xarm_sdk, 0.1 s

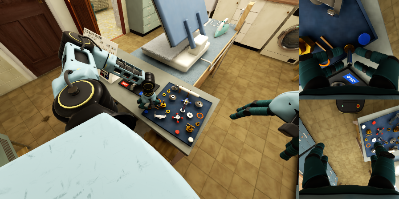R 411 -18 332, 0 0 -100, 0 100 0, 112, tips 19 -66 131, 19 66 131, -19 66 131, -19 -66 131. L 329 393 11, 0 0 -100, -94 33 0, 22, tips 19 19 109, 19 -19 109, -19 -19 109, -19 19 109. Base. Head 54 53. Camera 97 61 634, 35 48 -80, 81 -59 0
right.set_servo_cartesian([411.2, -18.4, 331.7, -179.9, -0.1, -180.0])
right.set_gripper_position(850)
right.move_thumb(18.6, -65.8, 131.2)
right.move_index(18.6, 65.7, 131.2)
right.move_middle(-18.6, 65.7, 131.2)
right.move_ring(-18.6, -65.7, 131.2)
left.set_servo_cartesian([329.4, 393.5, 11.4, -179.9, -0.1, -109.5])
left.set_gripper_position(168)
left.move_thumb(18.6, 19.1, 109.3)
left.move_index(18.6, -19.1, 109.1)
left.move_middle(-18.6, -19.2, 109.1)
left.move_ring(-18.6, 19.1, 109.1)
base.move(0.0, 0.0, 0.0)
head.move(54.0, 53.5)

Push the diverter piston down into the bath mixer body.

right.set_servo_cartesian([410.9, -18.2, 332.0, -179.9, 0.0, -180.0])
left.set_servo_cartesian([329.1, 393.7, 11.3, -179.9, -0.1, -109.5])
left.set_gripper_position(170)
left.move_index(18.6, -19.4, 109.3)
left.move_middle(-18.6, -19.4, 109.3)
left.move_ring(-18.6, 19.4, 109.3)
